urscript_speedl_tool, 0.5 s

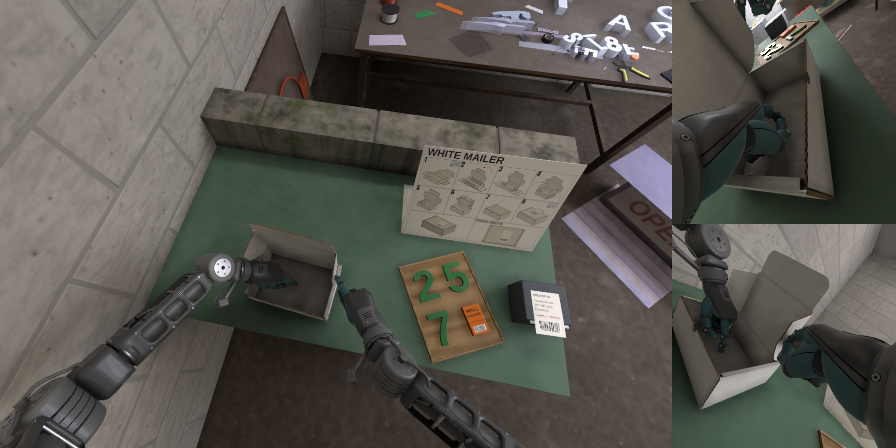R 35 757 124, -15 91 39, -32 -42 85, 0, tips 33 78 94, 28 111 121, 5 41 64, -10 38 58. L -188 868 191, 1 100 1, -98 1 -18, 0, tips 33 -78 95, 28 -108 122, 5 -40 64, -10 -38 59. Base. Head -5 66. Camera 1738, 0 91 41, 100 0 0

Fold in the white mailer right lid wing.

speedl(in_tool([0.057, 0.078, 0.051, 0.00, -0.07, 0.15]), a=5) # right
rq_move(255) # right
set_thumb([0.000, 0.000, 0.000]) # right
set_index([0.003, -0.001, 0.001]) # right
set_middle([0.000, 0.000, 0.000]) # right
set_ring([0.000, 0.000, 0.000]) # right
speedl(in_tool([0.000, 0.000, 0.000, 0.00, 0.00, 0.00]), a=5) # left
rq_move(255) # left
set_thumb([0.000, 0.000, 0.000]) # left
set_index([0.003, -0.003, -0.002]) # left
set_middle([0.000, 0.000, 0.000]) # left
set_ring([0.000, 0.000, 0.000]) # left
set_base([0.000, 0.000, 0.000])
set_head([0.00, 0.00])
